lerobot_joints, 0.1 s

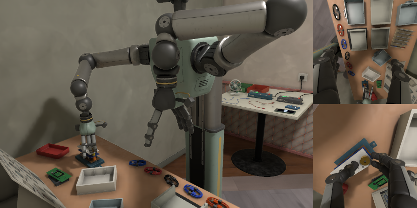R joints 86 45 -106 108 -73 -9 86, 470 -233 101, -1 -1 -100, 42 91 -1, 31, tips 0 -25 145, 23 23 146, 0 24 146, -23 103 129. L joints 142 60 -127 127 -84 24 -30, 414 323 349, 1 1 -100, 100 0 1, 126, tips 0 76 145, 23 -74 147, 0 -74 147, -23 -74 147. Torso joints 814. Base. Camera 812 806 645, -57 -77 -30, -79 61 -5
{"right_j1.pos": 85.9, "right_j2.pos": 45.3, "right_j3.pos": -106.3, "right_j4.pos": 107.5, "right_j5.pos": -73.2, "right_j6.pos": -8.5, "right_j7.pos": 86.3, "right_grip.pos": 24, "right_thumb_x.pos": 0.0, "right_thumb_y.pos": -24.8, "right_thumb_z.pos": 144.7, "right_index_x.pos": 23.0, "right_index_y.pos": 23.2, "right_index_z.pos": 146.3, "right_middle_x.pos": 0.0, "right_middle_y.pos": 23.5, "right_middle_z.pos": 146.3, "right_ring_x.pos": -23.0, "right_ring_y.pos": 102.7, "right_ring_z.pos": 129.0, "left_j1.pos": 141.8, "left_j2.pos": 60.4, "left_j3.pos": -127.2, "left_j4.pos": 127.0, "left_j5.pos": -83.8, "left_j6.pos": 23.5, "left_j7.pos": -30.0, "left_grip.pos": 100, "left_thumb_x.pos": 0.0, "left_thumb_y.pos": 75.7, "left_thumb_z.pos": 144.9, "left_index_x.pos": 23.0, "left_index_y.pos": -74.1, "left_index_z.pos": 146.5, "left_middle_x.pos": 0.0, "left_middle_y.pos": -74.1, "left_middle_z.pos": 146.5, "left_ring_x.pos": -23.0, "left_ring_y.pos": -74.1, "left_ring_z.pos": 146.5, "t1.pos": 813.5, "forward.pos": 0.0, "left.pos": 0.0, "turn_left.pos": 0.0}

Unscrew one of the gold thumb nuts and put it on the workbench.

{"right_j1.pos": 85.6, "right_j2.pos": 45.9, "right_j3.pos": -106.1, "right_j4.pos": 107.7, "right_j5.pos": -73.1, "right_j6.pos": -8.2, "right_j7.pos": 112.7, "right_grip.pos": 24, "right_thumb_x.pos": 0.0, "right_thumb_y.pos": -24.6, "right_thumb_z.pos": 144.8, "right_index_x.pos": 23.0, "right_index_y.pos": 23.3, "right_index_z.pos": 146.3, "right_middle_x.pos": 0.0, "right_middle_y.pos": 23.6, "right_middle_z.pos": 146.2, "right_ring_x.pos": -23.0, "right_ring_y.pos": 101.9, "right_ring_z.pos": 129.9, "left_j1.pos": 141.7, "left_j2.pos": 60.4, "left_j3.pos": -127.2, "left_j4.pos": 127.1, "left_j5.pos": -83.7, "left_j6.pos": 23.5, "left_j7.pos": -30.0, "left_grip.pos": 100, "left_thumb_x.pos": 0.0, "left_thumb_y.pos": 75.7, "left_thumb_z.pos": 144.9, "left_index_x.pos": 23.0, "left_index_y.pos": -74.1, "left_index_z.pos": 146.5, "left_middle_x.pos": 0.0, "left_middle_y.pos": -74.1, "left_middle_z.pos": 146.5, "left_ring_x.pos": -23.0, "left_ring_y.pos": -74.1, "left_ring_z.pos": 146.5, "t1.pos": 814.1, "forward.pos": 0.2, "left.pos": 0.1, "turn_left.pos": 0.0}
